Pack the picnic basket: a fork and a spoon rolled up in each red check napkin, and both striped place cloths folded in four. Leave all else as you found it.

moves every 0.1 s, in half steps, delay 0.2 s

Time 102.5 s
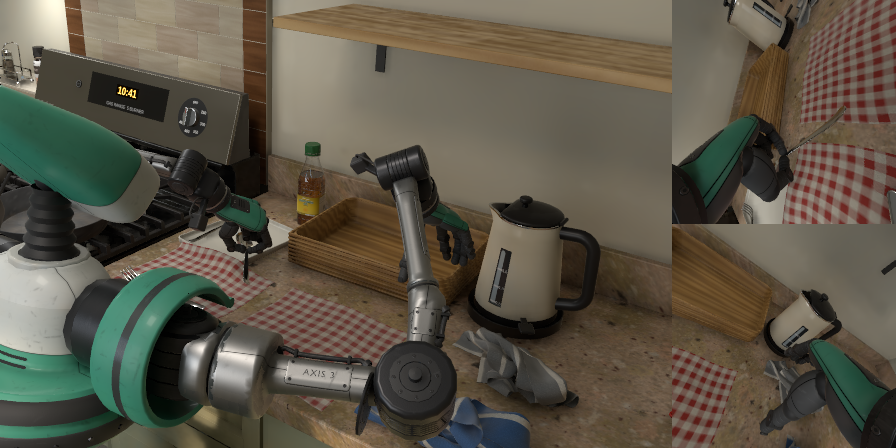C525 R546637507500600500574500568096t515488623i521606624m504606625r487607622l472604602e530632417 L466661558494594534402500482000t517462606i519447608m507455564r490458558l478458552e360608555

R513498483 L532500448500470500500
R513498483500502500500 L532502446500470500500
R511498485500502500500 L532502446500470500500e574482473
R511498485500502500500 L532502448500470500500e577482466
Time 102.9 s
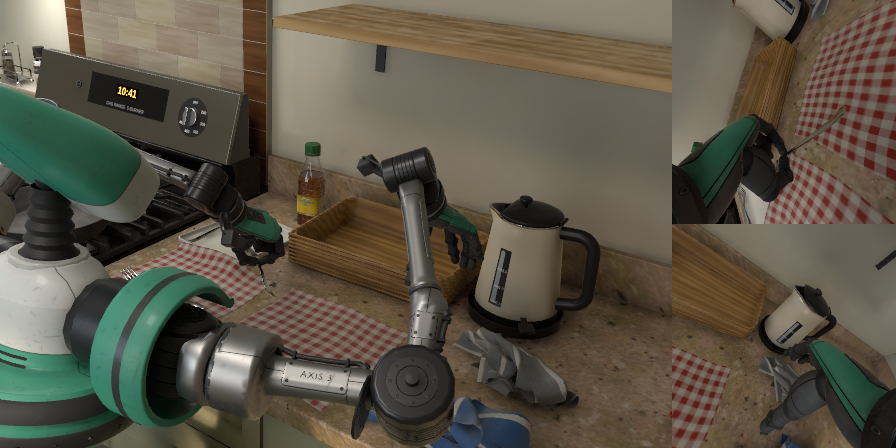C525 R548637503500600500575500566096t515488623i521606624m504606625r487607622l472604602e530632414 L473662547487594532408501460000t517462606i519447608m507455564r490458558l478458552e374603552

R513498483500502500500 L531500451500470500500
R513498483500504500500 L530500449500470500500
R511498485 L532502448500470500500
R511496485500502500500 L532502448500470502500e572512461
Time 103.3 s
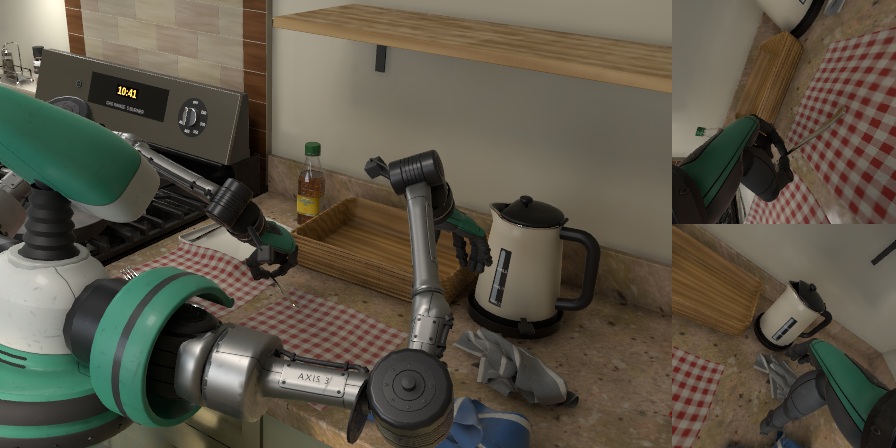C525 R551636500500600500576500565096t515488623i521606624m504606625r487607622l472604602e529631411 L479662536480594528419501441000t517462606i519447608m507455564r490458558l478458552e390600545

R511498485500502500500 L531502451500470502500e568528465
R511498485500502500500 L529504451500472500500e561536469
R510498488500502500500 L526508456500476500500e553538471
R506496491 L521512463500482500500e545528470
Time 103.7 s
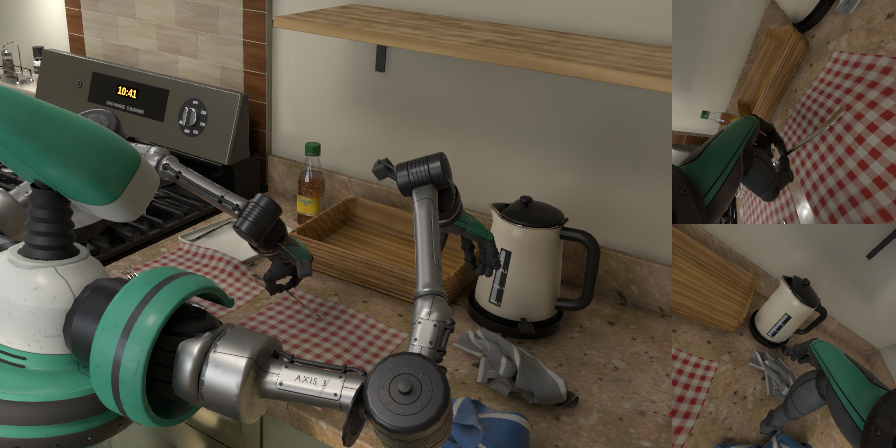C525 R554636497500600500578500563096t515488623i521606624m504606625r487607622l472604602e528630408 L485663525474594522435500424000t517462606i519447608m507455564r490458558l478458552e405603537

R505498493500502500500 L517516472500486500500
R503498495 L514518477500490500500
Re500500498 L509526482e520528490
L508528488e514536499
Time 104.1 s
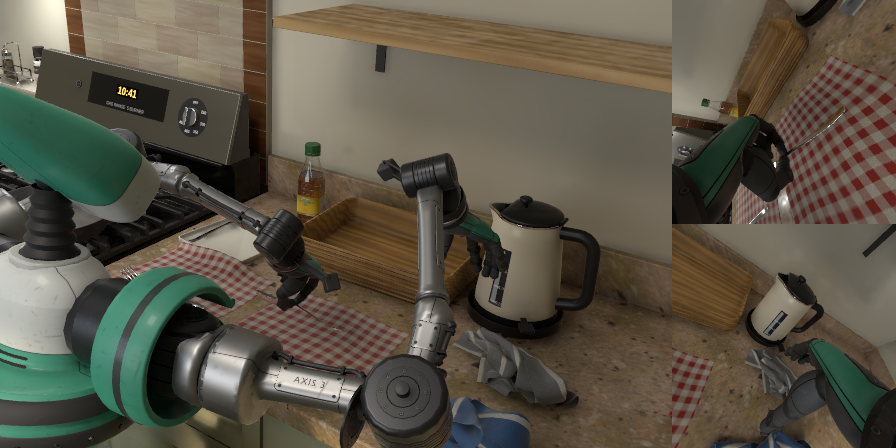C525 R555636495500600500578500562096t515488623i521606624m504606625r487607622l472604602e527630406 L490666517472594519445500416000t517462606i519447608m507455564r490458558l478458552e415609531

R500500500 L506528491e510530500
L505526493
L503520493
L503516493t502497499i500504498e504520501
